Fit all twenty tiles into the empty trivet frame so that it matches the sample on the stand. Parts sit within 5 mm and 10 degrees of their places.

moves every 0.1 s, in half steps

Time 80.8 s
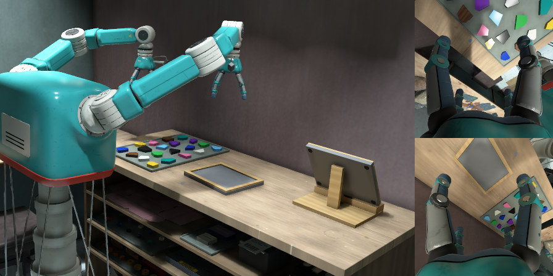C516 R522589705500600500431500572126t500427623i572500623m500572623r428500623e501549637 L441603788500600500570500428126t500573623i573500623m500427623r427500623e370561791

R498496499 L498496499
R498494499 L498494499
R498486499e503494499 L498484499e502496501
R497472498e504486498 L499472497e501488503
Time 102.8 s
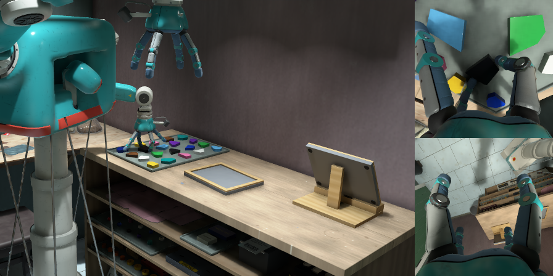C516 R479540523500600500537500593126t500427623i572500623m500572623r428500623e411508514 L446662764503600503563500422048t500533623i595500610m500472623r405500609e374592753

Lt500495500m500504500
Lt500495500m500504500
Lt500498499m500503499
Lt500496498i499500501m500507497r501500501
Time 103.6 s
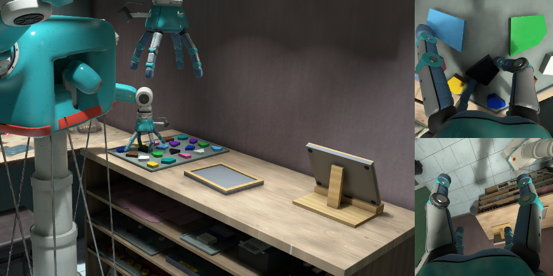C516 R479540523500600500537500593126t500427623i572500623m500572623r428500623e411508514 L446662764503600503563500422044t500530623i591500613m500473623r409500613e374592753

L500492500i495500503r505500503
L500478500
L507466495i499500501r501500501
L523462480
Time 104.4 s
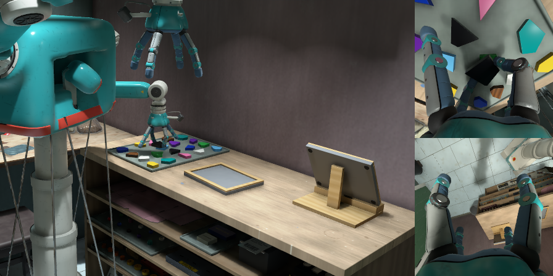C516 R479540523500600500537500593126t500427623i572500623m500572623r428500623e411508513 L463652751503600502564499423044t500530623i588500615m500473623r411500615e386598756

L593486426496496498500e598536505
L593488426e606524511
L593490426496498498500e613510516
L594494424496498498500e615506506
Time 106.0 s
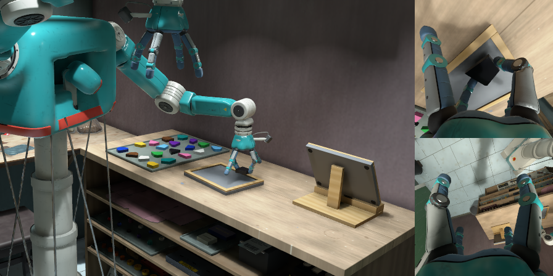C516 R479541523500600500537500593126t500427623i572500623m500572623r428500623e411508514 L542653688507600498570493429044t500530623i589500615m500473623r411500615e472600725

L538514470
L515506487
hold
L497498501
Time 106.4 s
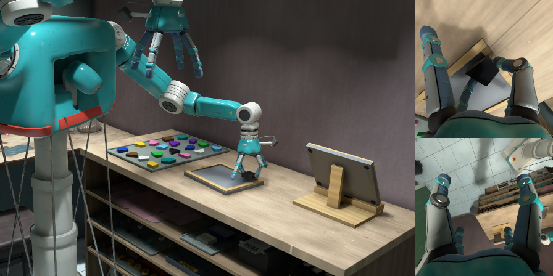C516 R479540523500600500537500593126t500427623i572500623m500572623r428500623e411508514 L545655685508600497570493429044t500530623i589500615m500473623r411500615e476598719

hold
L497498505
L495496515501498498500
L494496521502496496500
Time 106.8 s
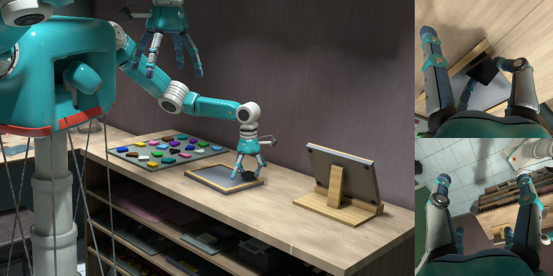C516 R479541523499600500537500593126t500427623i572500623m500572623r428500623e411508514 L545655687509600498571492430044t500530623i589500615m500473623r411500615e475598720

L495500515
L497506505500500500500
L497516501e496506489
L500518500e496508487
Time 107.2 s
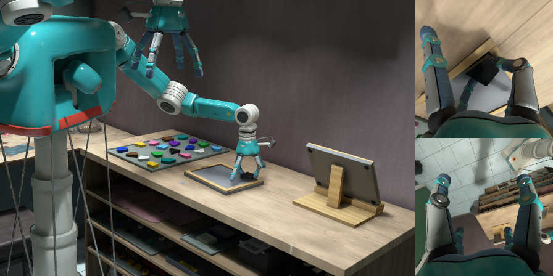C516 R479540523500600500537500593126t500427623i572500623m500572623r428500623e411508514 L544658689509600498571492430044t500530623i589500615m500473623r411500615e474599720

L502510501
L503500499
hold
hold
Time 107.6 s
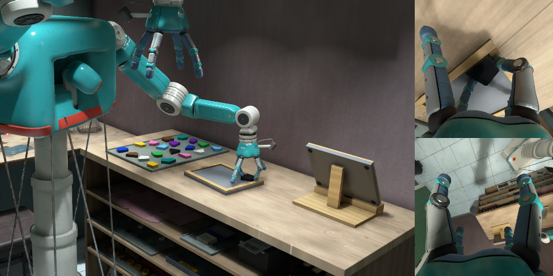C516 R479541523499600500537500593126t500427623i572500623m500572623r428500623e411508514 L545659688509600498571492430044t500530623i589500615m500473623r411500615e474599719

L500496500
hold
hold
Lt500497499m500504499
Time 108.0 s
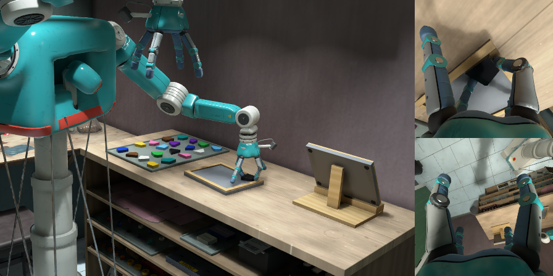C516 R479540523500600500537500593126t500427623i572500623m500572623r428500623e411508514 L545659688509600498571492430044t500530623i589500615m500473623r411500615e474599719

L499494502t500499500m500501500
Lt500501500m500499500
L497492501t500503500m500498500
L497482501t500504500m500496500
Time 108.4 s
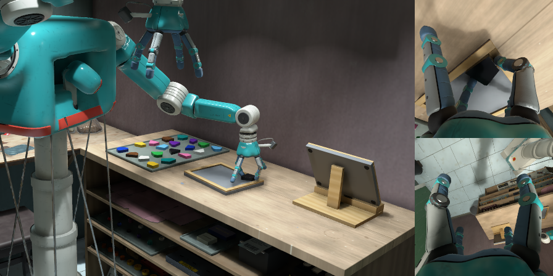C516 R479540523500600500537500593126t500427623i572500623m500572623r428500623e411508514 L545658688509600498571492430048t500533624i589500615m500471623r411500615e474599719

L496472504t500504500
L481468520t500501500i503500498m500495500r497500498
L462468539499498502500i505500496r495500496
L441472564501498503500i504500497r496500497
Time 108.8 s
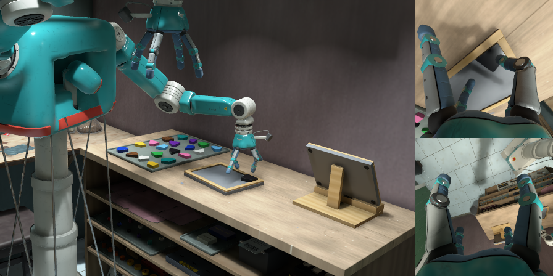C516 R479541523499600500537500593126t500427623i572500623m500572623r428500623e411508514 L540652694509600498572492431054t500535624i591500613m500467623r409500613e471599726

L425480579501498503500i504500497r496500497
L417488586501498503500i504500497r496500497e425510583
L416490588500498504500e420506579
L418492588500498504500i503500497r497500497e420496574
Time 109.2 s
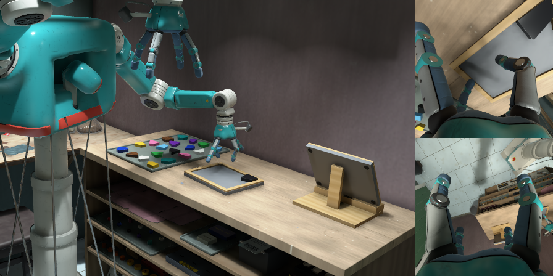C516 R479541523499600500537500593126t500427623i572500623m500572623r428500623e411508514 L522650712506600499573494432055t500534624i595500610m500466623r405500610e456601744

L418496588e417490572
L419498587501498503500e415484567
L416500588500496504500e413480562
L416500588e412474554
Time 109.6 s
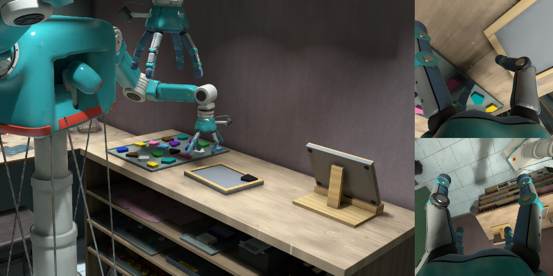C516 R479540523499600500537500593126t500427623i572500623m500572623r428500623e411508514 L504650731504600499574496433055t500534624i596500608m500466623r404500608e437598759

L419502587503498504500e411472547
L418504588503498504500e411468540
L418508588501498503500e411466534
L416512588501498503500e413466526
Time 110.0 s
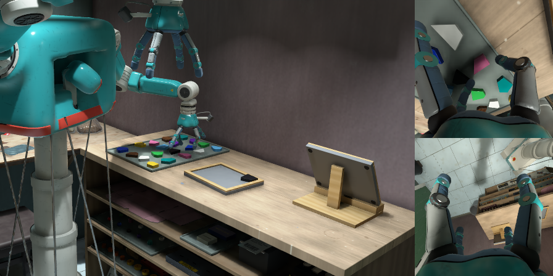C516 R479540523499600500537500593126t500427623i572500623m500572623r428500623e411508514 L487652750502600500575498434055t500534624i596500608m500466623r404500608e418591768

L420514583503498504500e419470518
L436518566
L458522544501498503500
L478514522
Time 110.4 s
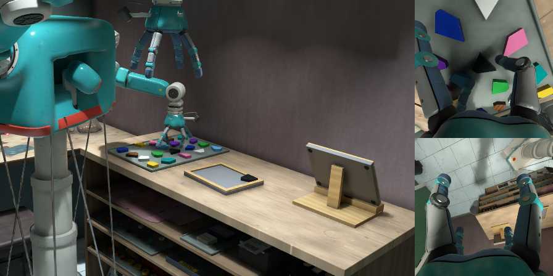C516 R479540523500600500537500593126t500427623i572500623m500572623r428500623e411508514 L475656762500600500576500435055t500534624i596500608m500466623r404500608e404586770

hold
L500498500
hold
L500500500t500495500m500504500
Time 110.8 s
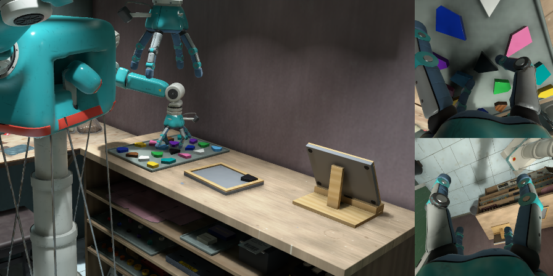C516 R479540523500600500537500593126t500427623i572500623m500572623r428500623e411508514 L474656763500600501576500435055t500534624i596500608m500466623r404500608e404586770

L499508502t500494500m500505500
L498518504t500494500m500505500
L499524502t500494500m500505500
L499526502t500494500m500505500
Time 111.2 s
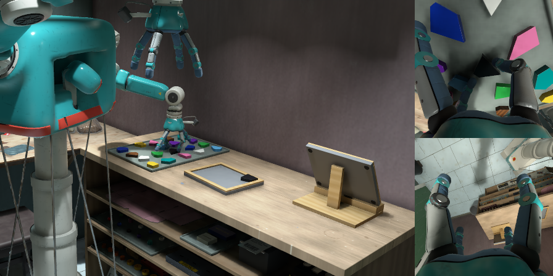C516 R479540523500600500537500593126t500427623i572500623m500572623r428500623e411508514 L474660763500600501576500435041t500527624i596500608m500472623r404500608e404587769

L500516500t500494500m500505500
Lt500494500m500505500
Lt500494500m500505500
L497494501t500497499m500504499
